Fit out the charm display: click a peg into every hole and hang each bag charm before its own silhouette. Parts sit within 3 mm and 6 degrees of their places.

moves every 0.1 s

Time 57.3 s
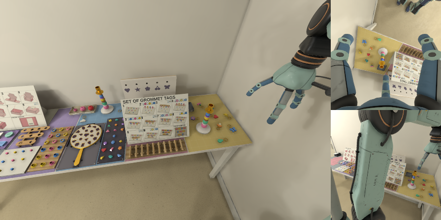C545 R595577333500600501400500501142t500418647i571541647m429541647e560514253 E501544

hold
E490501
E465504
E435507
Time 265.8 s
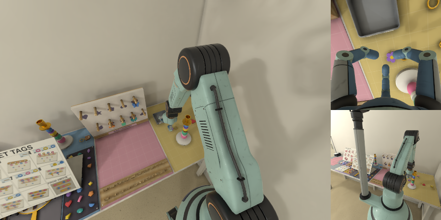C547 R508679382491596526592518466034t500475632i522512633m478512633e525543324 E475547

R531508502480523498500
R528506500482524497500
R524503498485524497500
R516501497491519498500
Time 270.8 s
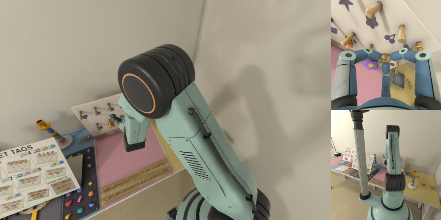C547 R446637365460535585588489546021t500480632i516509632m485509632e497535296 E475547

R463479489528494490500
R469483492527497490500
R480490495521499491500
R490496498514500494500
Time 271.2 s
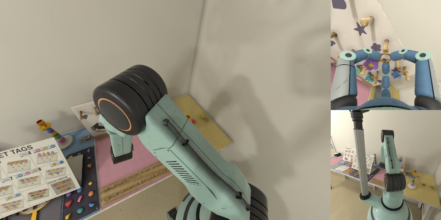C547 R430627360457504590580455540021t500480632i516509632m485509632e487543293 E475547

R497499500507500497500
R500500501
hold
hold
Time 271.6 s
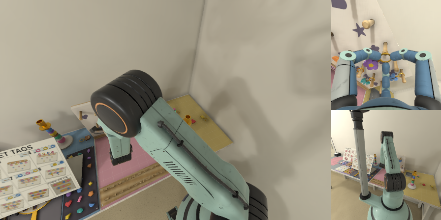C547 R429626360457500590579450537021t500480632i516509632m485509632e485545294 E475547

R497500505499500499500
R495500511498500498500
R493500515498500499500
R492500516i496498498m505498496
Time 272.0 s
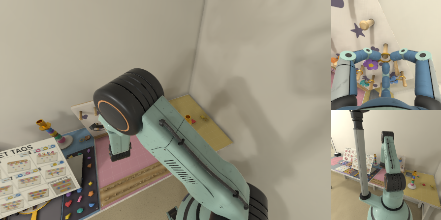C547 R427626364458502591578450538021t500480632i516509632m485509632e486545295 E475547

R493502514
R495502513
R496502511
R496502508i496499498m504499498
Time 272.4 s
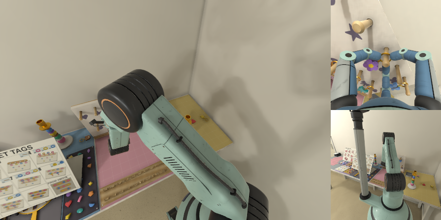C547 R425627370458502591578450538021t500480632i516509632m485509631e485547298 E475547

Rt500501499i499500499m501500499
Rt500499500i501501500m499500500
R500500500t500496500i503502500m497501500
Rt500494500i505502500m495502500
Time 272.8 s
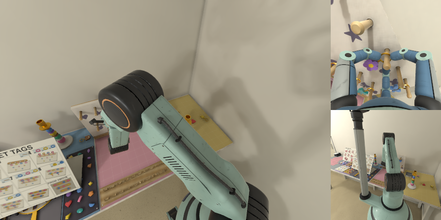C547 R424627371457502590578450538023t500479632i517510632m484509631e485548298 E475547

Ri504502500
Rt500498500m497502500
Rm498501501
Rm498501501
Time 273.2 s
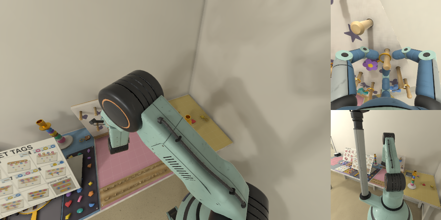C547 R424627371457502590578450538032t500475632i521511632m480512631e485548298 E475547

Ri501501501
hold
hold
hold
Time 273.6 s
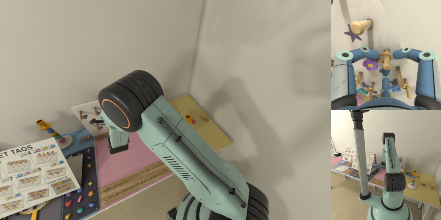C547 R424627371457502590578450538034t500475632i522512633m479512632e485548298 E475547

hold
hold
R503499494
R507498487
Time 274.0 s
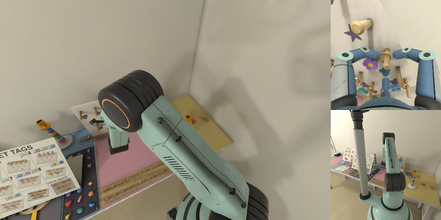C547 R425627370457502590578450538034t500475632i522512633m479512632e485547298 E475547

R510497478500499500500
R512498474499499500500
R512499481496499500500
R512501492492499501500
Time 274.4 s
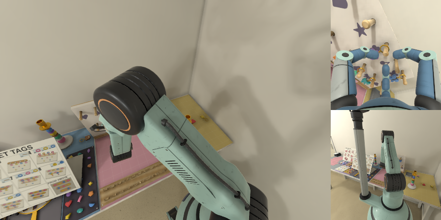C547 R430626361456505590577451541034t500475632i522512633m478512632e487543294 E475547

R521506502485500501500
R534512509479502501500
R546516513476504501500
R553519516475506500500
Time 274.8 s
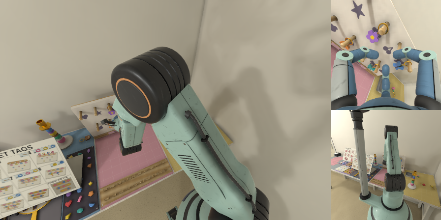C547 R443632364458528586579465550034t500475632i522512633m478512632e499534295 E475547

R555520518475508500500
R555520519476509500500
R555521520477510500500
R555521520478511500500
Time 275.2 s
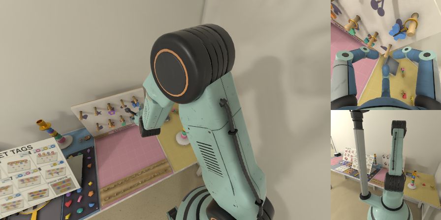C547 R468642372468557575586484549034t500475632i522512633m478512632e514527298 E475547

R554520520478511499500
R554520521478512499500
R554520521479512499500
R554521521479512499500
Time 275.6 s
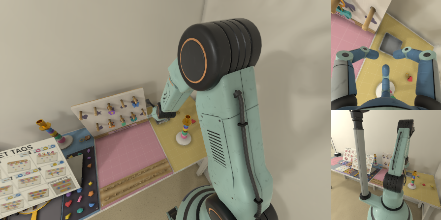C547 R492651381479579557593498537034t500475632i522512633m478512632e524527305 E475547

R554521521479512498500
R555522520479512498500
R556524518481512498500
R558526517482512497500
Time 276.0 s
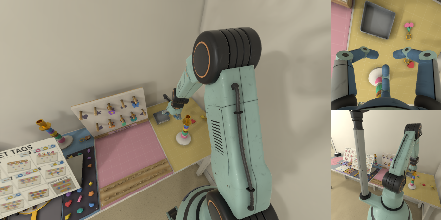C547 R515661389489594533598505519034t500475632i522512633m478512632e533533317 E475547

R556526515484511496500
R554528514485510496500
R546529512486509497500
R538528510488508497500
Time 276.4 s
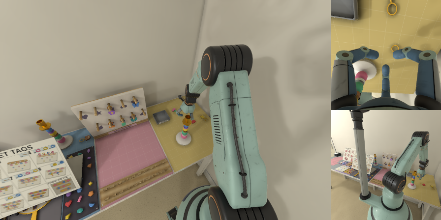C547 R539673395497599511600503503034t500475632i522512633m478512632e542546330 E475547

R524523506490506497500
R512516503493504498500
R504508501
hold
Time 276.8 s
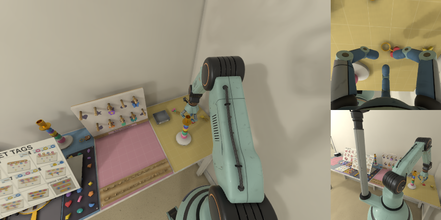C547 R546681396500600500600500496034t500475632i522512633m478512632e545555336 E475547

R500500500500500500500
hold
hold
R499506501
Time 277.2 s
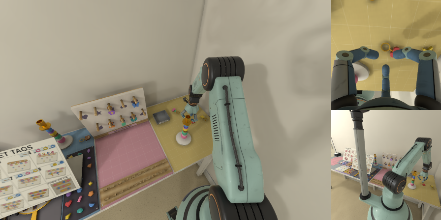C547 R546681396500600500600500496034t500475632i522512633m478512632e545555337 E475547

R499513502
R499520502500501500500
R499523502
R499520502
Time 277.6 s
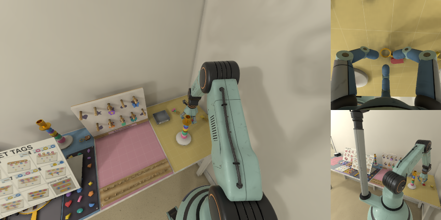C547 R545689397500600500600500495034t500475632i522512633m478512632e545561340 E475547

R500514500
R500507500
hold
hold
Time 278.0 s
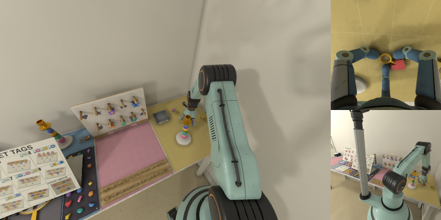C547 R545692397500600500600500495034t500475632i522512633m478512632e545564341 E475547

Rt500505500i495498500m504498500
hold
Rt500505500i495497499m504498500
Rt500503500m504498500
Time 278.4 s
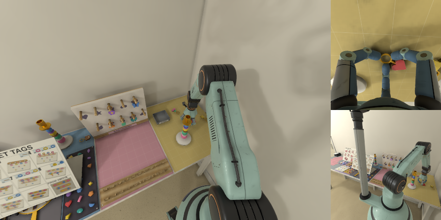C547 R545692397500600500600500496024t500480632i517510633m482510632e545564341 E475547

Rt500499500m501499499
Rt500501499i496498498m504498498
Rt500502498i494497497m505497497
Rt500503498
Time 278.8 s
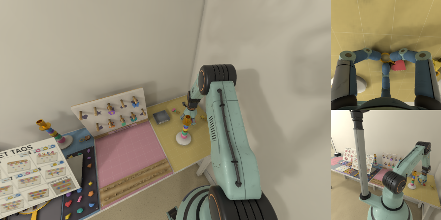C547 R545692397500600500600500496021t500480632i516509632m484509632e545564341 E475547

hold
hold
R500493500t500503499
R500485500
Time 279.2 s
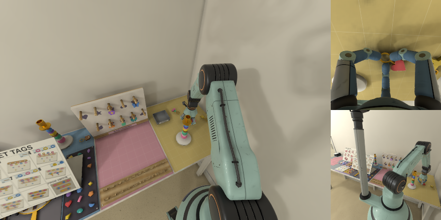C547 R545690397500600500600500496021t500480632i515509632m484509632e545563341 E475547

R500478500
R499474499500501500500
R491476497504505501500
R481479494507509503500
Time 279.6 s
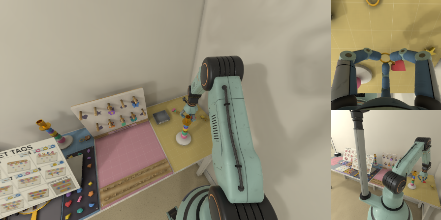C547 R543680397499600504600502490021t500480632i515509632m484509632e544555336 E475547

R466480489509511505500
R453479485510512506500
R446480482509511506500
R445481482508510507500
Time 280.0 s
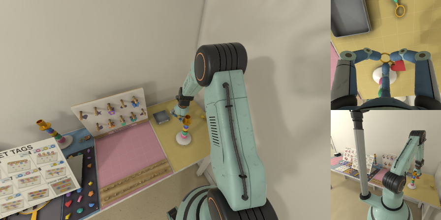C547 R525672391493598517596511476021t500480632i515509632m484509632e536543327 E475547

R444481482509509508500
R444482481509508508500
R443482480509508509500
R445483481509507509500
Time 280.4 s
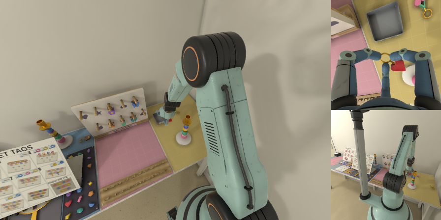C547 R497663382483592534589529465021t500480632i515509632m484509632e526534316 E475547

R455486485508505508500
R465488489506504506500
R469489490505503506500
R467489489505503507500
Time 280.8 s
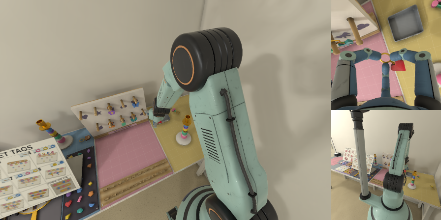C547 R482658377477587544584541463021t500480632i515509632m484509632e520531309 E475547

R457486485508504509500
R448483481510505511500
R445482479511505513500
R444482478511505514500i496497497m506498497
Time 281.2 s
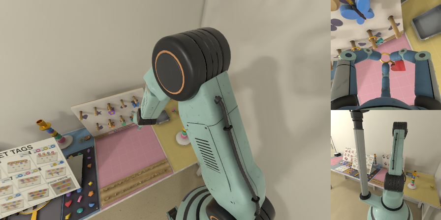C547 R460650369467574558572559465021t500480632i515509632m484509632e513529301 E475547

R445482478510505515500
R445481477511504516500
R446481478512504516500
R445481478512504517500
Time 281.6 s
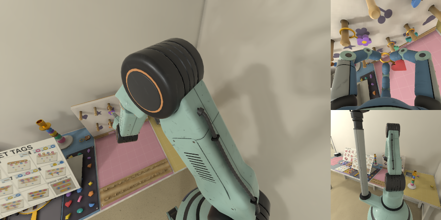C547 R435641359457554572553580472021t500480632i516508632m484509632e501531294 E475547

R445481478511504517500
R446481478512504518500
R446480478513504519500
R447481480513505520500
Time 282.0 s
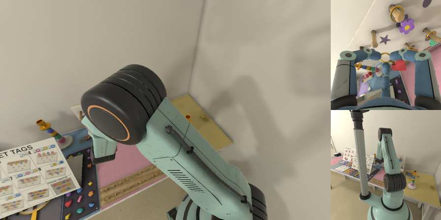C547 R411632350451528583527595485021t500480632i516508632m485509632e487539287 E475547

R452484483513507521500
R461488487512507519500
R476493492509506514500
R489497497507505510500
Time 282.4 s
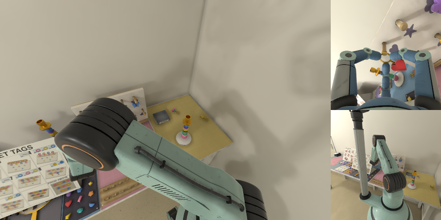C547 R397627345456503590502600498021t500480632i516508632m485509632e474552281 E475547

hold
hold
hold
R500500500
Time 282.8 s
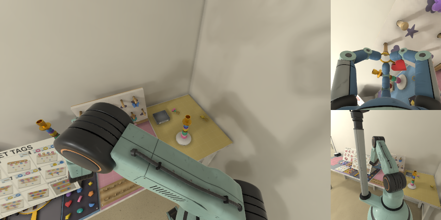C547 R397626345457500590499600500021t500480632i516508632m485509632e471555281 E475547

R499500501501500501500i494498498m504498498
R498500503503501502500
R496502506505501503500
R495502509507501504500t500503499i496498498m504498498
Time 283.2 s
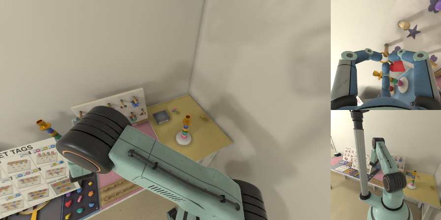C547 R396626346458495591497600504016t500483631i513507631m486508631e470558281 E475547

R494502512506500504500t500502500i497499499m503498499
R494502513503500503500t500500501i498499500m502499500
R495501513501500501500i499500500m501500501
R494501513t500499501i500500501m500501501
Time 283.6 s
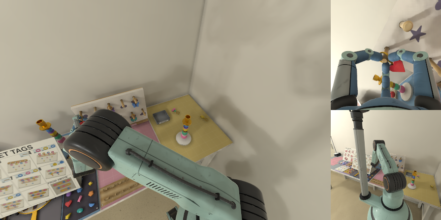C547 R393627352459488590493599510015t500483632i513507632m487508632e468564285 E475547

R495502513t500498502i504502502m497502502
R496503509i504503501
R498501504i504503501m497502501
Ri501501500m499501500
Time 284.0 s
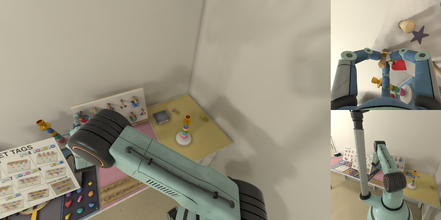C547 R392627355459488590493599510022t500481633i516510633m484510633e468565286 E475547

Rm500500499
Rt500501500m501499500
hold
hold
